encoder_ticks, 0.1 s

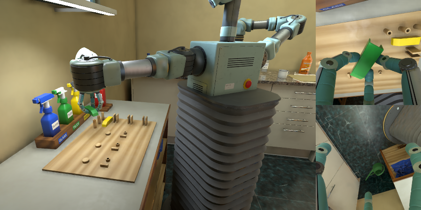R joints 0 116 16 126 -93 104 96, 306 -388 311, 0 0 -100, 0 100 0, 142, tips 0 -82 147, 71 41 147, -71 41 147. L joints 101 103 -99 115 -128 113 -38, 270 554 147, 1 0 -100, 97 -23 1, 29, tips 0 21 145, 23 -13 146, -18 -9 145. Torso joints 392. Base. Camera -602 640 494, 83 -42 -36, -44 -90 2
2043,3365,2225,3481,986,3232,3141,142,0,-82,147,71,41,147,-71,41,147,3195,3222,927,3351,587,3329,1611,29,0,21,145,23,-13,146,-18,-9,145,392,0,0,2048

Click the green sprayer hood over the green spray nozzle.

2043,3365,2225,3481,986,3232,3141,142,0,-82,147,71,41,147,-71,41,147,3196,3208,1018,3305,545,3459,1785,15,0,18,144,11,-5,141,-12,-12,143,392,0,0,2048
